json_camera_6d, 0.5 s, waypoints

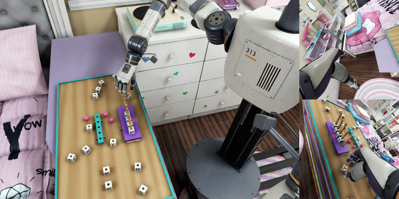R -102 -42 1070, -1 69 72, -56 59 -58, 27, tips 15 23 125, 21 71 126, 4 57 120, -12 57 117, -28 59 108. L 174 241 399, -1 70 72, 77 -45 45, 96, tips 15 12 123, 21 -106 124, 4 -106 125, -13 -107 122, -28 -104 102. Base. Camera 1546, 1 -70 -72
{"right": {"position": [-0.102, -0.042, 1.070], "rotation": [0.825, 0.413, -0.385, -0.564, 0.590, -0.577], "gripper": 0.027, "thumb": [0.015, 0.023, 0.125], "index": [0.021, 0.071, 0.126], "middle": [0.004, 0.057, 0.120], "ring": [-0.012, 0.057, 0.117], "little": [-0.028, 0.059, 0.108]}, "left": {"position": [0.174, 0.241, 0.399], "rotation": [-0.638, -0.557, 0.531, 0.770, -0.454, 0.449], "gripper": 0.096, "thumb": [0.015, 0.012, 0.123], "index": [0.021, -0.106, 0.124], "middle": [0.004, -0.106, 0.125], "ring": [-0.013, -0.107, 0.122], "little": [-0.028, -0.104, 0.102]}, "base": [0.000, 0.000, 0.000]}

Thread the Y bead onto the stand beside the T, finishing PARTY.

{"right": {"position": [-0.101, -0.043, 1.069], "rotation": [0.820, 0.439, -0.367, -0.572, 0.586, -0.574], "gripper": 0.022, "thumb": [0.015, 0.022, 0.125], "index": [0.021, 0.071, 0.126], "middle": [0.004, 0.047, 0.114], "ring": [-0.011, 0.047, 0.111], "little": [-0.024, 0.051, 0.105]}, "left": {"position": [0.174, 0.241, 0.399], "rotation": [-0.638, -0.557, 0.531, 0.770, -0.454, 0.449], "gripper": 0.096, "thumb": [0.015, 0.012, 0.123], "index": [0.021, -0.106, 0.124], "middle": [0.004, -0.106, 0.125], "ring": [-0.013, -0.107, 0.122], "little": [-0.028, -0.104, 0.102]}, "base": [-0.001, 0.000, 0.000]}
